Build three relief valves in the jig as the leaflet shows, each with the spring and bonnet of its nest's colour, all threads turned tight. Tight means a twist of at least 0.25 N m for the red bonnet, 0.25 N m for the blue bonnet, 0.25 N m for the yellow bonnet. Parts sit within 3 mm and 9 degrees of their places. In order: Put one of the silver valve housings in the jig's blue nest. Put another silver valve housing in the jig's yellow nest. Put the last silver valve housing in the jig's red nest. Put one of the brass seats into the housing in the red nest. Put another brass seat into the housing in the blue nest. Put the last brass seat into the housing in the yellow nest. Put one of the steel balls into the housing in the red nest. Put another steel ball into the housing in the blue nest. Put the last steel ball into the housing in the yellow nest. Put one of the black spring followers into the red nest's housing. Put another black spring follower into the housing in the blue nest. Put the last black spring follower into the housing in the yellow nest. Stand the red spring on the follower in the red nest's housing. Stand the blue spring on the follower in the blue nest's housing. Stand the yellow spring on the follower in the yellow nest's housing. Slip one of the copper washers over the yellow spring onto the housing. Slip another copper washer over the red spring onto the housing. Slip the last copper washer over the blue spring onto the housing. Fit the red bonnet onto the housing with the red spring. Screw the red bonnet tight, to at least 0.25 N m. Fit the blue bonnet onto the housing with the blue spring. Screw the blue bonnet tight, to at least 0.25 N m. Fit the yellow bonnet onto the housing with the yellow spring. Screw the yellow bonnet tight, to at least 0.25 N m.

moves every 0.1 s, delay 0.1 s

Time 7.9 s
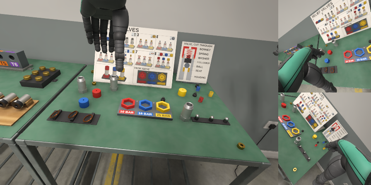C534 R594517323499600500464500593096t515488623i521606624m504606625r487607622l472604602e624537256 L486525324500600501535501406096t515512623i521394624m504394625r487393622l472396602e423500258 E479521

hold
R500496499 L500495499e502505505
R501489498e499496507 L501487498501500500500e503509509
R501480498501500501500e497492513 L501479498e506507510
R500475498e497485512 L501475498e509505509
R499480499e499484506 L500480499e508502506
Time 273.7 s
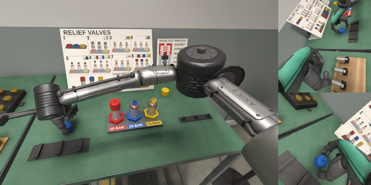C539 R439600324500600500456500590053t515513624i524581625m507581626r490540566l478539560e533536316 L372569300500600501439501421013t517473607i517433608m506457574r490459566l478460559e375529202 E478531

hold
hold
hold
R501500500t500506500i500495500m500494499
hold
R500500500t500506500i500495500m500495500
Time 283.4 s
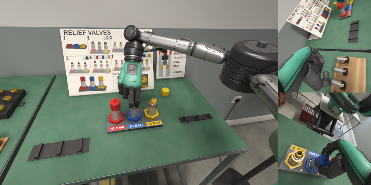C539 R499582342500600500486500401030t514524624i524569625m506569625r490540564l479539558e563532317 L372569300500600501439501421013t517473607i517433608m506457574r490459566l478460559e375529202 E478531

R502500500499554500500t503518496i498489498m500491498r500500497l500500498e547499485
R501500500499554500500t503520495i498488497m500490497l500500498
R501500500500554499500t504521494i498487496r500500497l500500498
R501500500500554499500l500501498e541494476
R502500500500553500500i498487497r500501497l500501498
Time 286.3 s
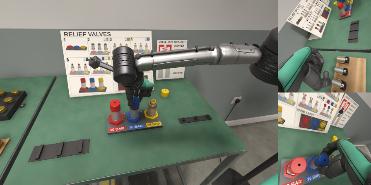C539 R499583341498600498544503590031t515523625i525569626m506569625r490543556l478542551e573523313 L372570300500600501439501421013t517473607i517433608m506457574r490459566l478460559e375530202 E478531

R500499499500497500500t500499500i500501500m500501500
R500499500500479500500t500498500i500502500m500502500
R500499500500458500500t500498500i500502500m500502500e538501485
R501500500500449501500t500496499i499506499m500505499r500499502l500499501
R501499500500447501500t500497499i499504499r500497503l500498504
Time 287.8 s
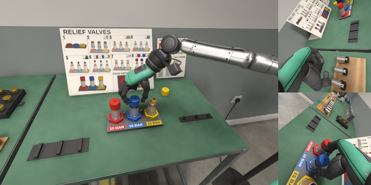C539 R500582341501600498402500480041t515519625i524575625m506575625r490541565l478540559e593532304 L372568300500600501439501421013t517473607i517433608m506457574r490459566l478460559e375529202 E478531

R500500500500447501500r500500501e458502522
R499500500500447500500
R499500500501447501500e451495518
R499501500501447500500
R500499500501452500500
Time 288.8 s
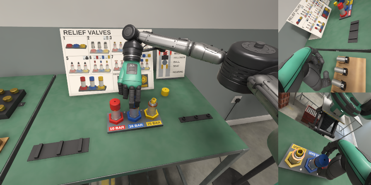C539 R499582341499600499499499400041t515519625i524575625m506575625r490540566l478540559e560532317 L372569300500600501439501421013t517473607i517433608m506457574r490459566l478460559e375529202 E478531

hold
R500501500
R501501500
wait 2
R500500500t500501500m501499500
Rt500505500i500495500m501495500
R500501500t500506500m500495500
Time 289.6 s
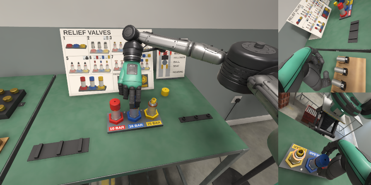C539 R499582342499600500498500400040t515519625i524575625m506574625r490540566l478540559e560532317 L372569300500600501439501421013t517473607i517433608m506457574r490459566l478460559e375529202 E478531

Rt500505500i500495500m500495500
Rt500501500i500499500m500499500
Rt500508498i499496499m500496498r500500499
R500500500500503500500t501516496i499492498m500493497r500500497l501500498
R501500500500522500500t502522493i499489497m499490496
R501500500500542500500t502520494r500500497l501500497e535500493
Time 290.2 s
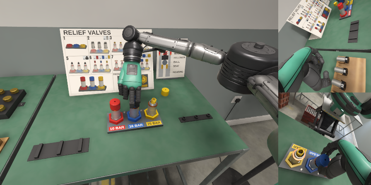C539 R499583342499600500497500400031t515524624i524571625m507570625r490540565l479540559e561532317 L372569300500600501439501421013t517473607i517433608m506457574r490459566l478460559e375529202 E478531

R502500500500551500500t502520494i498488497m499489497r500500497
R502499500500553500500l500500498
R501500500499554500500r500500497l500500498e548499480
R501500500500554500500
R501500500500554500500t503520495r500500497l500501498
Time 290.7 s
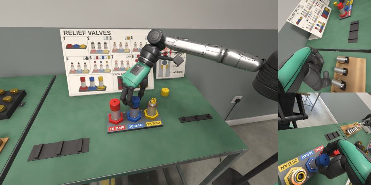C539 R499583342500600499420499441030t514525624i524570625m506570625r491540561l479540555e583533311 L372569300500600501439501421013t517473607i517433608m506457574r490459566l478460559e375529202 E478531

R501500500500553501500e533493477
R501500500501549501500r499501498l500501498
R501500499501545500500
R500500499500543500500
R500500500500543500500r500501499l500501499
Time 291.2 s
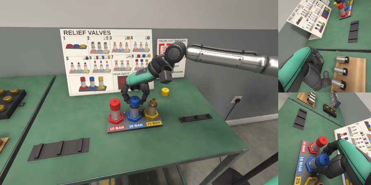C539 R500583342499600499404499530030t515525624i523570625m506569625r490541557l478541552e598530300 L372569300500600501439501421013t517473607i517433608m506457574r490459566l478460559e375530202 E478531

R500500499500544500500
R500500499500547500500
R500500500500551500500r500501499
R500500500500553500500
R499500500500554500500
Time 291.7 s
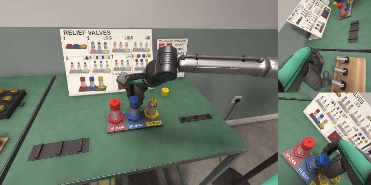C539 R500583341498600499460500592030t515525624i523570625m506569625r490542556l478542551e594528303 L372569300500600501439501421013t517473607i517433608m506457574r490459566l478460559e375529202 E478531

R499500500499554499500e451487524
R499499499499550499500
R500499499500531499500
R500500499500512499500
hold
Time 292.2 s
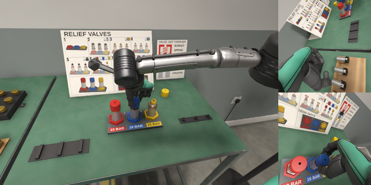C539 R499584341498600500543501590030t515524624i523570625m506569625r490542556l478542551e574525314 L372570300500600501439501421013t517473607i517433608m506457574r490459566l478460559e375530202 E478531

R500499500
Rt502516496i499492498m500493498
Rt500506499i500497499m500498499
R500498500t500499500i500501500m500501500
Rt500499500i500501500m500501500
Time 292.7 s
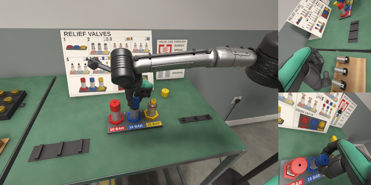C539 R499584341499600500546500589031t515524624i524570625m506569625r490542556l478542551e572525314 L372570300500600501439501421013t517473607i517433608m506457574r490459566l478460559e375530202 E478531

R501499500500496500500t500498500i500502500m500502500
R501499500500478500500t500498500i500502500m500502500
R500500500500458500500t500497500i500503500m500503500e539501485
R501500500500448500500i500501500
R502500499500447500500t500498500m500502500r500499501l500499501
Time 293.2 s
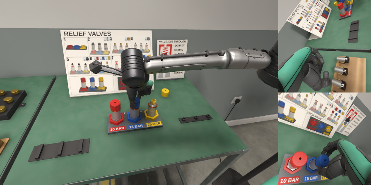C539 R499583341499600500515501599037t515520625i524574625m506573625r490542556l478542551e581525311 L372569300500600501439501421013t517473607i517433608m506457574r490459566l478460559e375530202 E478531

R501499500500447501500r500497503l500500503
R500500500500448501500r500499506l500499504e529506479
R500500500500452501500i500501500r500499505l501497504
R500499500500455501500m501500500l501498504
R500501501500457501500r500500502l501499504
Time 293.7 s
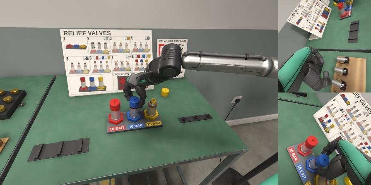C539 R499583341500600499428500569040t514519625i524574625m506574625r490540561l478540555e598529300 L372569300500600501439501421013t517473607i517433608m506457574r490459566l478460559e375530202 E478531

R500500502500457501500r500500502l500500502
R500500501499457501500r500500502l500500502
R500499500499453501500r500500502
R499500500500449501500r500500502e473505520
R499500500500447501500
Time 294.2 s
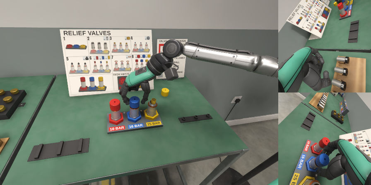C539 R500583342500600499400500494041t514519625i524575625m507574625r490540565l478539559e594532304 L372569300500600501439501421013t517473607i517433608m506457574r490459566l478460559e375530202 E478531

R499499500500446501500e459502523
R499499500500446501500
R499500500501447500500
R499500500501447499500e451498514
R500500500501449499500
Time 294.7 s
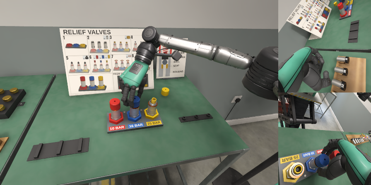C539 R499582342498600499451498413041t514519625i524575625m507574625r490540566l479539560e573533314 L372568300500600501439501421013t517473607i517433608m506457574r490459566l478460559e375529202 E478531

R500499500500466499500
R500500499500487499500
R501500500
hold
hold
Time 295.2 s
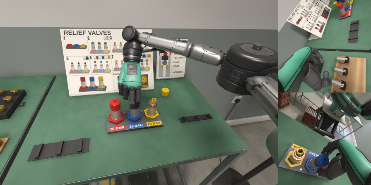C539 R499582342499600499499499400041t514519625i524575625m507574625r490540566l479539560e560533317 L372569300500600501439501421013t517473607i517433608m506457574r490459566l478460559e375530202 E478531

hold
Rt501506500i500496500m500495500
R500501500
Rt500505500i500496500m500495500
Rt500501500i500501500m499500500
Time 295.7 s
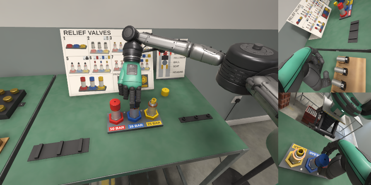C539 R499583342499600499499499400034t515523625i524572625m507571626r490540566l479539560e560533317 L372569300500600501439501421013t517473607i517433608m506457574r490459566l478460559e375529202 E478531

Rt500507498i500497499m500496498r500500499l500500499
R501500500500504500500t501516496i499493499m500492497r500500497l501500497
R501500500500522500500t502521494i499489498m500489496e518498497
R501500500500542499500r500500497l501501497
R501500500500551499500i499490498m499489497r500500497
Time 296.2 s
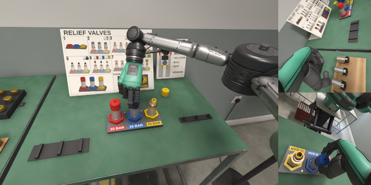C539 R499583342500600499477499403030t514525624i524571625m507570625r490540563l479539557e563533317 L372569300500600501439501421013t517473607i517433608m506457574r490459566l478460559e375530202 E478531

R502500500500553500500r500500497l500500498e549500484
R501500500500554500500r500500497l500500498
R501500500500554500500e546496477
R501500500500554500500r500501497l500501498
R501500499500553500500
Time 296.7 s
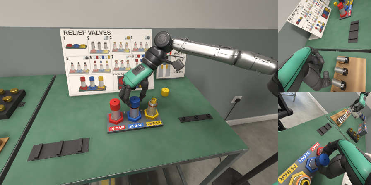C539 R500583342500600499406500467030t515525624i524571625m506570625r490540559l479540554e587532308 L372569300500600501439501421013t517473607i517433608m506457574r490459566l478460559e375530202 E478531

R501501499500550500500
R501501499500546500500i498490498r499501499l500501498e518491485
R501500499500544500500
R500500499500543500500
R500500499500544499500r500502499
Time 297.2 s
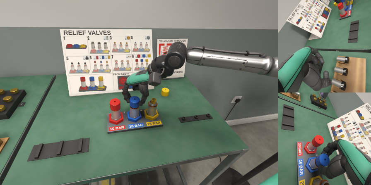C539 R500583341499600498415500552030t514525624i523571625m506569625r490541557l478542551e599529299 L372569300500600501439501421013t517473607i517433608m506457574r490459566l478460559e375529202 E478531

R500500499500547499500
R500500500500550499500e477491517
R500500500499552499500
R500500500499553499500e457486524
R499500500500554498500
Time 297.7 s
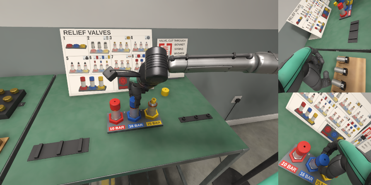C539 R500583341497600498488502599030t514525624i523570625m506569625r490543556l478542551e590525305 L372569300500600501439501421013t517473607i517433608m506457574r490459566l478460559e375529202 E478531

R499500500500550498500
R499500499499531498500
R500500499499512499500
hold
hold
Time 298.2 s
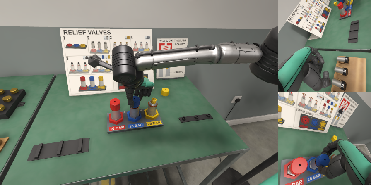C539 R499583341497600499545502589030t514525624i523570625m506569625r490543556l478542551e573523313 L372569300500600501439501421013t517473607i517433608m506457574r490459566l478460559e375529202 E478531

hold
R500499500t503516496i499492498m500493498
Rt501505499i500497499m500497499
Rt500499500i500501500m500501500
R500499500500496500500t500499500i500501500m500501500
R500499500500478500500t500499500i500502500m500502500e518499493
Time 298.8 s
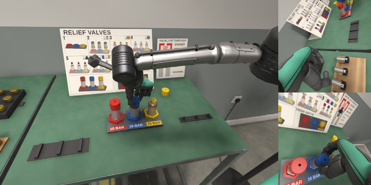C539 R499583341498600499545502589032t515523624i524571625m506570625r490543556l478542551e573523313 L372569300500600501439501421013t517473607i517433608m506457574r490459566l478460559e375529202 E478531

R500499500500458500500t500498500i500502500m500502500
R501499500500449501500t500497500i500503500m500503500
R502500500500447501500i500502500m500503500e545509476
R501500500501448501500t500498500m500502500r500499501l500499501
R500499500501449501500r500499502
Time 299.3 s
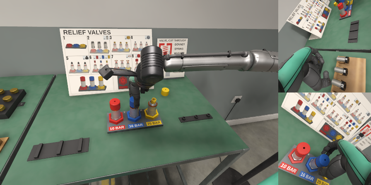C539 R499583341499600497475502597039t514520624i523575625m506574625r490543556l478542551e590525305 L372569300500600501439501421013t517473607i517433608m506457574r490459566l478460559e375529202 E478531

R500500500500452501500r500498506l501498505
R500500501500455501500r500499504l501499504
R500500502500457502500r500497504
R500500501499457502500t501500500r500498503l500500502
R500499501500455501500r500499503
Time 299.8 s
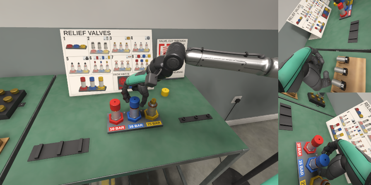C539 R500583341500600498409501542041t514519624i524575625m506575625r490540561l479540555e599530300 L372569300500600501439501421013t517473607i517433608m506457574r490459566l478460559e375530202 E478531

R500499501500451501500l500500502
R499500501500448501500l500500502
R499500500500447501500m501500500r500501501
R499500500500447501500r500501501l500500502
R499499500500447501500r500501501e454501521
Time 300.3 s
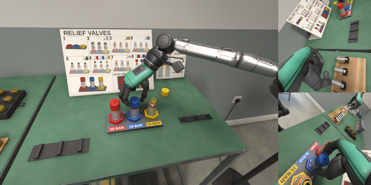C539 R499583342500600499411499454041t515519624i524575625m506575625r490539565l478539558e586534309 L372569300500600501439501421013t517473607i517433608m506457574r490459566l478460559e375530202 E478531

R499500499501446500500
R499499499501446500500r500500501e453493513
R500500500501451500500
R500499500501469499500
R501500500
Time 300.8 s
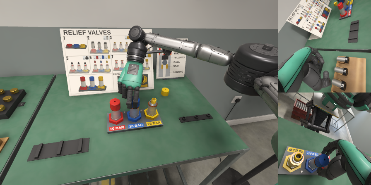C539 R499583342498600499489499401041t515519624i524575625m507575625r490540566l478540560e563533317 L372569300500600501439501421013t517473607i517433608m506457574r490459566l478460559e375529202 E478531

hold
hold
hold
hold
Rt500505500i500496500m500495500
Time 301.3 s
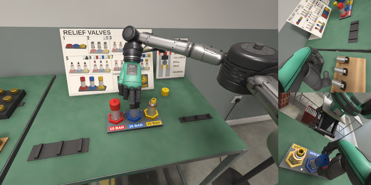C539 R499583342499600499498499400041t515519624i524575625m507575625r490540566l478540560e560533317 L372569300500600501439501421013t517473607i517433608m506457574r490459566l478460559e375529202 E478531

R500501500
Rt500505500i500496500m500495500
Rt500501500i500501500m499500500
Rt500507499i500497500m499496499r500500499l501500499
R501500500500503500500t501515496i499493498m500492497r500500497l501500497
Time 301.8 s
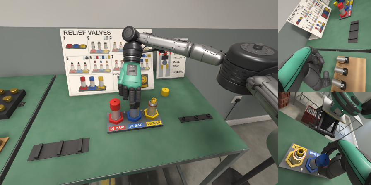C539 R499583342499600499498499400034t515523625i524572625m506572626r490540566l478540560e560533317 L372569300500600501439501421013t517473607i517433608m506457574r490459566l478460559e375529202 E478531

R501500500500522500500t502521494i499489498m500489496e518498497
R501500500500542500500r500500497l501500497
R501500500500551500500i499489498m499489497r500500497
R501500500499553500500r500500497l500500498e546500485
R501500500499554500500r500500497l500500498
